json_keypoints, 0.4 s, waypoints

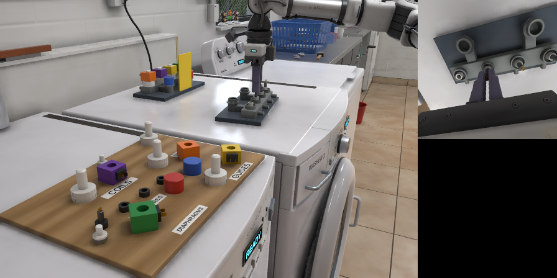R 690 -244 79, 0 0 -100, 13 -99 0, 7. Base. Camera 342 712 317, 43 -83 -36, -89 -46 0
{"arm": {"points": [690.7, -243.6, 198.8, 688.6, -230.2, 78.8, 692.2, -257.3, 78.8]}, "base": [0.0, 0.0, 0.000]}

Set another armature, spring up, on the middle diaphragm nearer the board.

{"arm": {"points": [690.6, -244.2, 190.0, 687.8, -225.4, 70.0, 692.8, -263.4, 70.0]}, "base": [-0.1, 0.0, 0.000]}
